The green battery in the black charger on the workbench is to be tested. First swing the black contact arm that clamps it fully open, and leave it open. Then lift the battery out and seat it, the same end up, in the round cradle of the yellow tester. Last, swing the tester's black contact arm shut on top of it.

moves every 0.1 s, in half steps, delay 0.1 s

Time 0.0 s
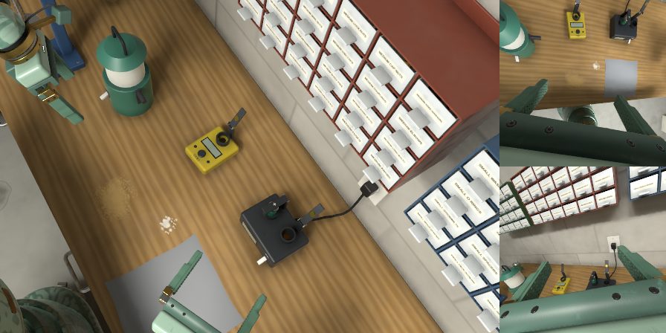C564 R512685290554508584584506446110e471707177 L438689370539592493532480408110e361674405

hold
R498498499
L500504500
Re503504503 L500508500e502508501
Re506508502 L498510499e502512501
Re507510504 L500514500e503516503
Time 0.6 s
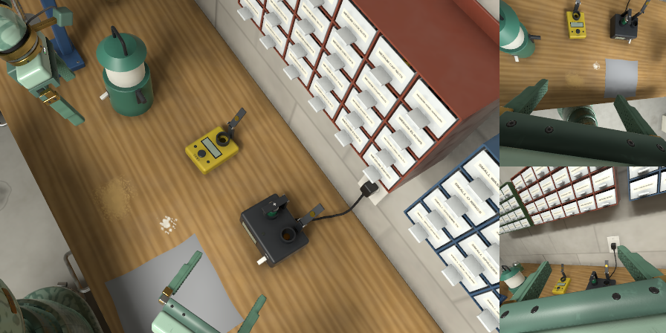C564 R512685290554508584584506446110e471707177 L438690371538592493532480408110e361674405

R500496500e507510504 L500518500e503520503
Re509512505 L498522499e502522504
Re510516506 L498524499e502526504
Re512518508 L500528500e505530504
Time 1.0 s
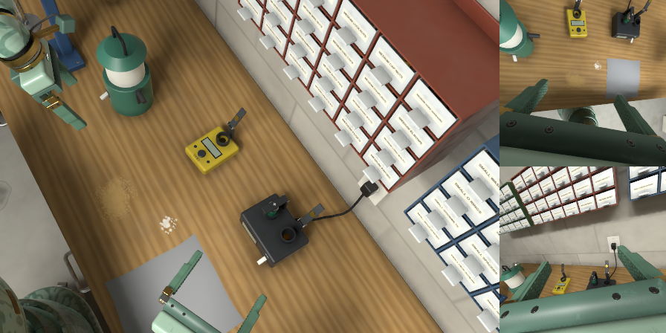C564 R512685290554508584584506446110e473710178 L438694370539592493532480408110e362679406

R498498499e513520509 L502530501e506532505
Re515522510 L500534500e505536507
Re516524512 L498536499e505538507
Re518524513 L498538499e505540507
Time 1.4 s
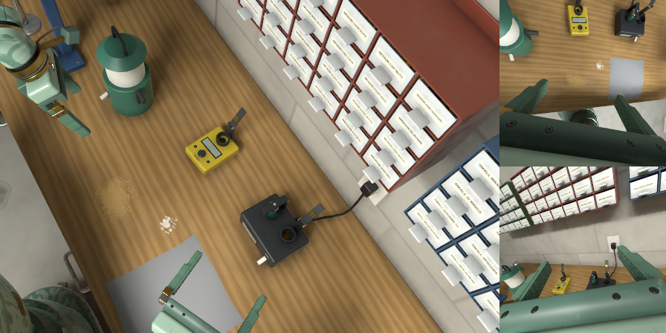C564 R512685290554508584584506446110e476714180 L438702371539592493532480408110e363686407

Re519526514 L500538500e506540508
Re521528515 L500540500e506542508
R497498500e523528520 L500542500e508546509
Re523528520 L500544500e508546509
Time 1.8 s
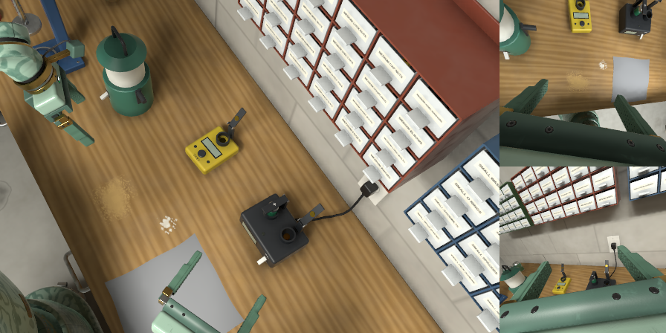C564 R512685290554508584584506446110e480720183 L438711371539592493532480408110e364695409

Re521526518 L500546500499500502500e505546510
Re520524517 L498540499e505540510
R498498499e520522517 L498536499e506538508
Re521522518 L498534499e506536508
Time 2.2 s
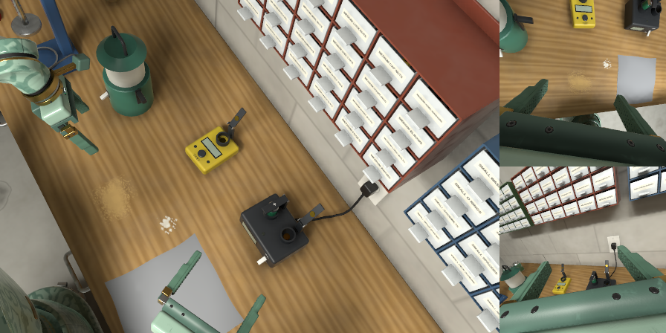C564 R512684290554508584584506446110e485725187 L439720371538592493532479408110e365704411

Re523524522 L500538500e508540509
Re521522521 L500534500e508538509
Re518518519 L500530500e508534509
Re518516516 L498528499e506532508
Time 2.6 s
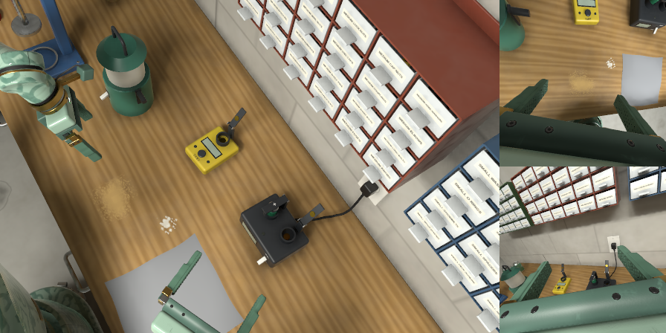C564 R512684290554508584584506446110e490730192 L439728371538592493532479408110e367713412

R498500499e520518520 L498532499e506536508
Re520518520 L498532499e506536508
Re518514519 L498532499e506534508
Re520514520 L498532499e508536509
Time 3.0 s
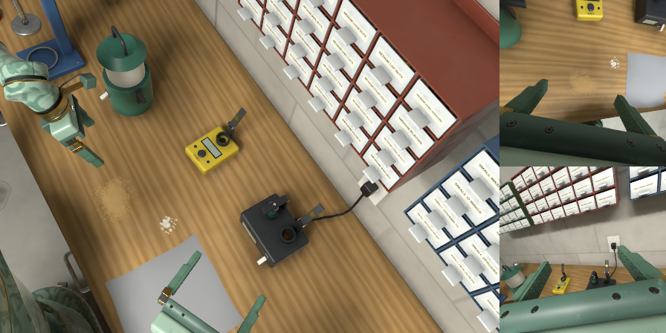C564 R512685290554508584584506446110e494733196 L439734371538592493532479408110e369720414

R498500499e522516524 L498534499e511540509
Re522516524 L500532500e511538509
Re520514525 L498528499e512536510
Re517512523 L498524499e512532510
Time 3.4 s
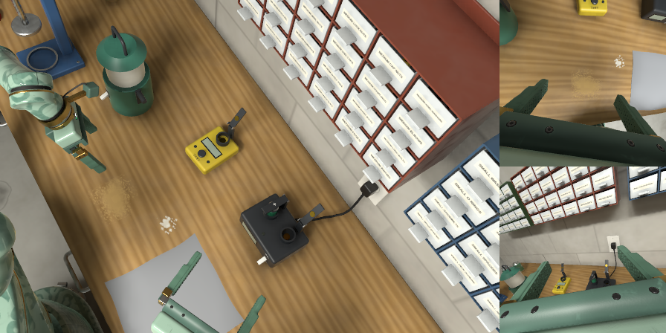C564 R512685290554508584584506446110e498736201 L438743371538592493532479408110e371728416

Re514510517 L498522499e509528508
R497500500e509508513 L498520499e505522507
Re508508509 L497516497e503518505
Re506506508 L498512499e503516505
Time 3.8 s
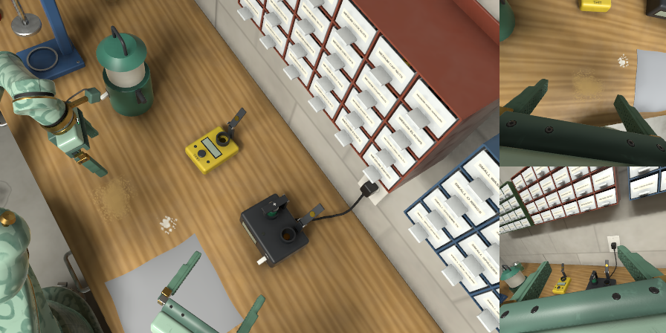C564 R511685290554508584584505446110e501738205 L438747371538592493532479408110e373734418

L498510499e505514504
L498506499501500498500
R500500500
hold
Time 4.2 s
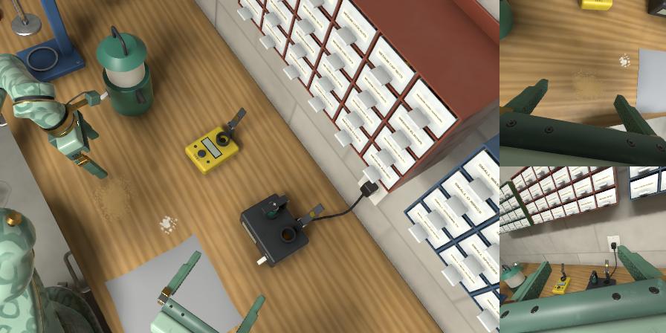C564 R512685290554508584584505446110e503738206 L438749370539592493532480408110e374736418

hold
hold
L525502490502500494460
L554504480506500490460
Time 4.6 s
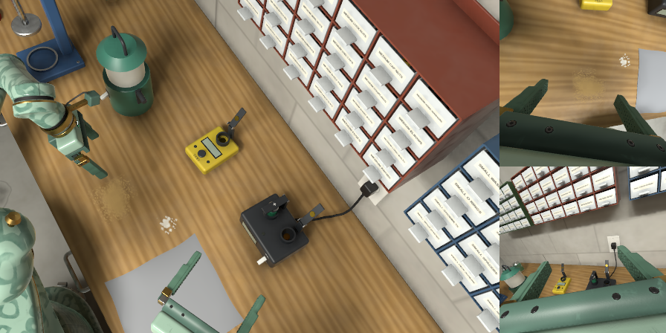C564 R512685290554508584584505446110e502739206 L439749370539592494532480408110e373736418

L580508471510500485460
L593506466513500482460
L599506464514502481460
L601506463514502481462
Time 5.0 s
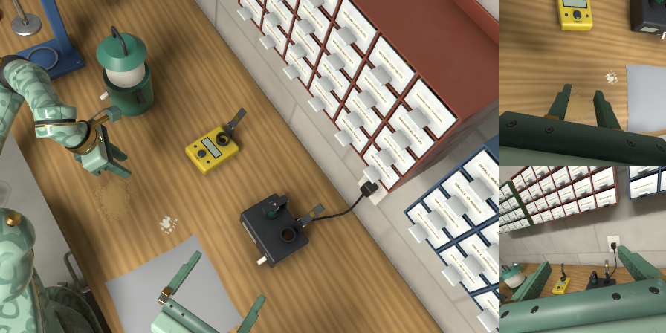C564 R512685290554508584584505446110e502739206 L454750365547588499530483406038e387735416

L601506463513500479500
L599506464513500479500
L599506464513500479500
L601506463514500478500
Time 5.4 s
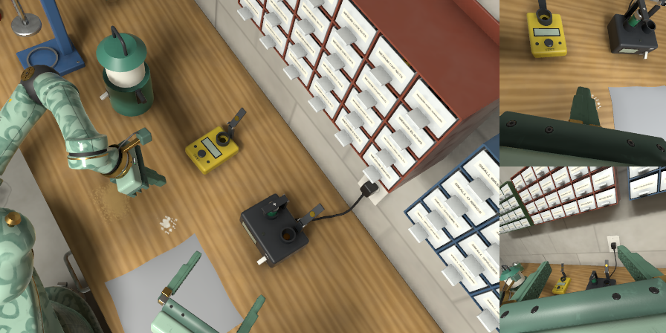C564 R512685290554508584584505446110e502739206 L478752356560579508527488404000e404734409

L598504463514500478500
L601504463514500478500e556486453
L598504463513500479500e549472450
L598502463514502478500e544466446
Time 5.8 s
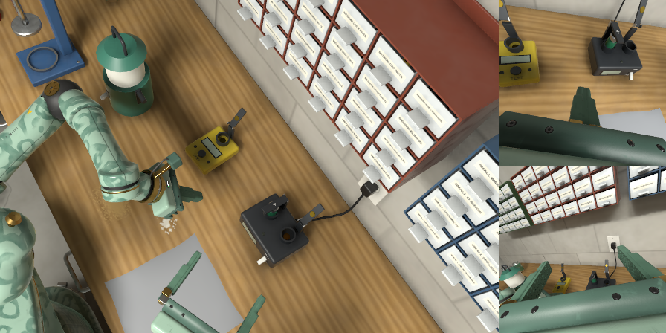C564 R512685290554508584584505446110e503739206 L500754347571569515526494404000e418733399

L594502465513502479500e541464440
L586500468511502481500e537466439
L568498474509500484500e530480450
L545500481508500488500e523494464
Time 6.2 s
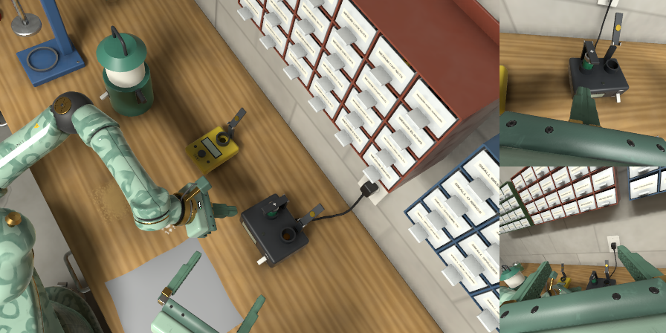C564 R512685290554508584584505446110e503739206 L519755340580557520525499403000e427725386

L523500491e511496481
hold
L500496500
hold
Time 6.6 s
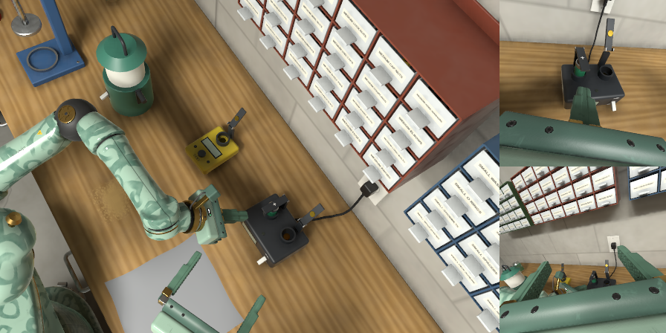C564 R512685290554508584584505446110e503739206 L523755338582553521525500403000e430724380

L503502500
L520516501e508506491
L539528504e516512482
L543526511e516512482
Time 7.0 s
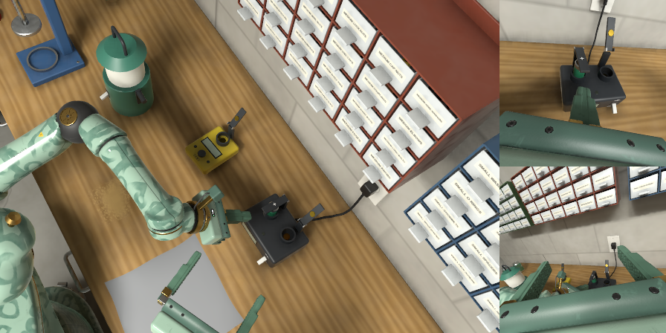C564 R512685290554508584584505446110e503739206 L526756338582553521525500403000e431724380

L535516517
L522498517
L514482512
L506466505
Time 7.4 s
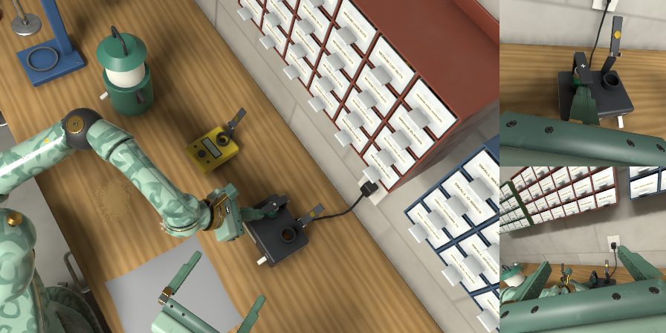C564 R512685290554508584584505446110e503739207 L534760341582554521525500403000e433727377

L503452503
L512446508
L524444518
L536452526
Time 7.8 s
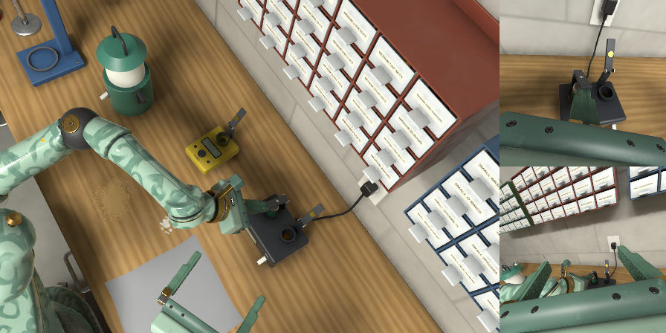C564 R512685290554508584584505446110e503739207 L537750343582553521525500403000e433724375

L543464529
L546480532
L546492532
L540502527
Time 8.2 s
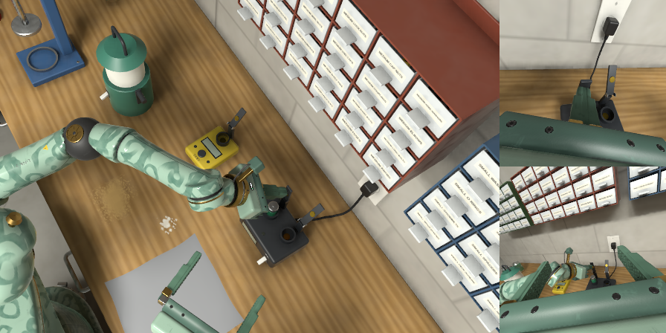C564 R512685290554508584584505446110e503739207 L546743349582554521525500403000e436724369

L530510521
L519510514
L511504509
L502500501
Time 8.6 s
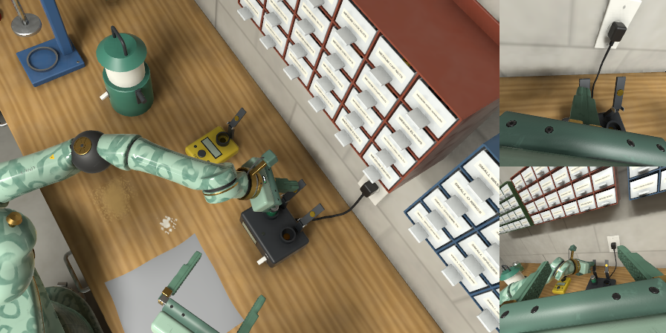C564 R512685290554508584584505446110e503739207 L553745353582553521525500403000e439728364

L493498496500500500540
L479502487498500506540
L465510473498500511540
L456524465497500513540
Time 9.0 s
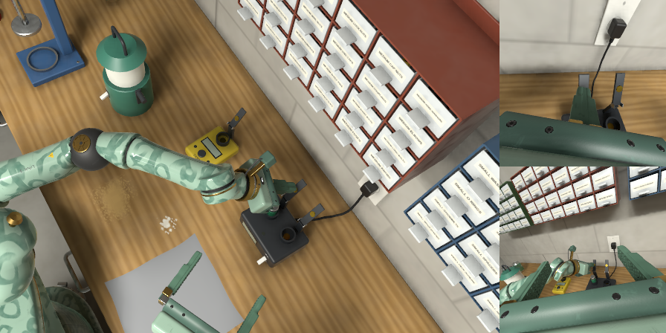C564 R512685290554508584584505446110e503739207 L550745352581556520525499403000e439728365

L455534466495500515540
L464532474497500513515
L476524485498500509500
L488512492
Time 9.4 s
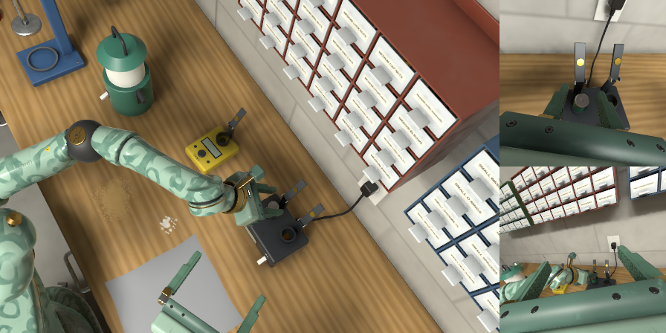C564 R512685290554508584584505446110e503739207 L542752345575563519525500403046e437726369

hold
L498500499
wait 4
L497496500
hold
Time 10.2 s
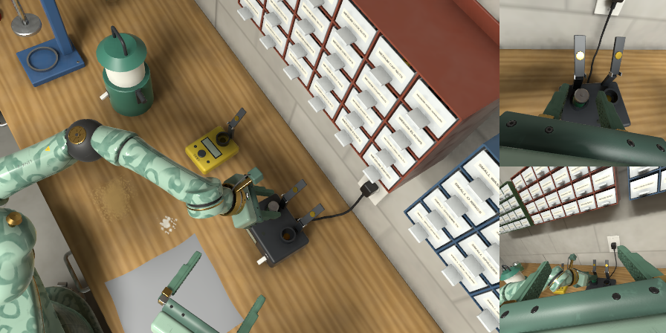C564 R512685290554508584584505446110e503739207 L541753345574564519525500403046e437726369

hold
hold
L506514500
L508526499
L507528498
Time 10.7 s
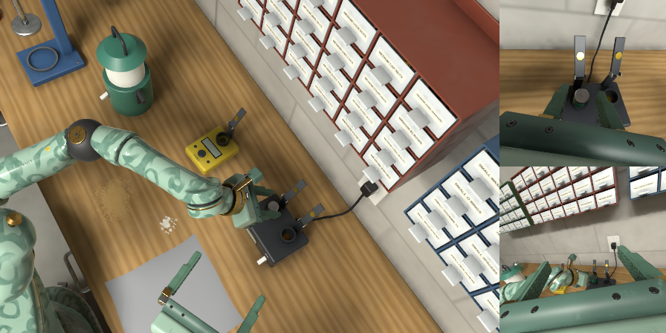C564 R512685290554508584584505446110e503739207 L541754345574564519525500403046e437726369

L503522500
L498514499
L497508500
hold
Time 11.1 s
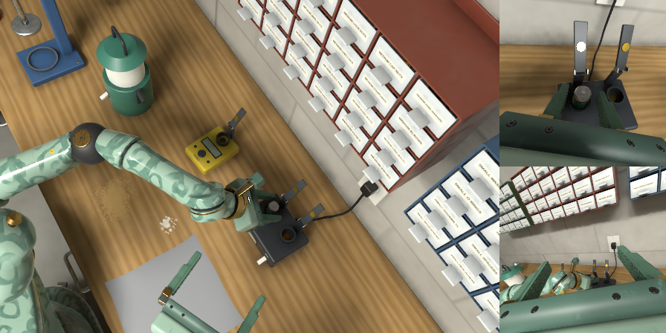C564 R512685290554508584584505446110e503739207 L542759345574564519525500403046e438729369

hold
L498498499500500500460
L498498499500500500460
L498498499500500500472
